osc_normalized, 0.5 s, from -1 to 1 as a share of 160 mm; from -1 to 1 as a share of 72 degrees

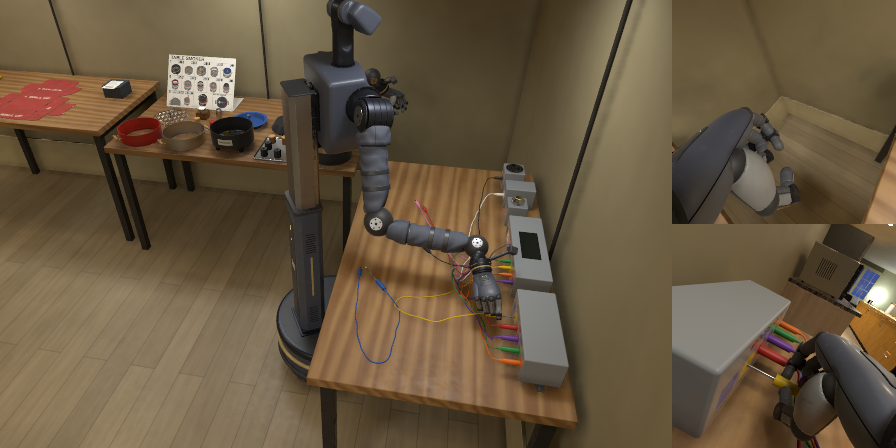R 267 -737 882, 9 -44 -89, -41 -83 37, 1, tips 15 34 106, 18 57 108, 7 45 62, -10 43 56, -22 42 51. L 439 352 1025, 14 -31 -94, -91 -42 0, 12, tips 17 -27 107, 17 -66 108, 6 -44 74, -10 -40 66, -21 -39 60. Base. Camera -515 -1591 2032, 25 76 -60, 95 -32 -1

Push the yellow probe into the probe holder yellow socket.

[0.170, -0.079, 0.006, 0.000, 0.000, 0.000, 1.00, 0.007, 0.061, -0.054, 0.015, -0.058, -0.061, 0.000, 0.000, 0.007, 0.000, 0.000, 0.000, 0.000, 0.000, 0.000, 0.000, 0.000, 0.000, 0.000, 0.000, 0.000, 0.74, 0.000, 0.000, 0.000, 0.000, 0.000, 0.000, 0.000, 0.000, 0.000, 0.000, 0.000, 0.000, 0.000, 0.000, 0.000, 0.000, 0.000, 0.000]
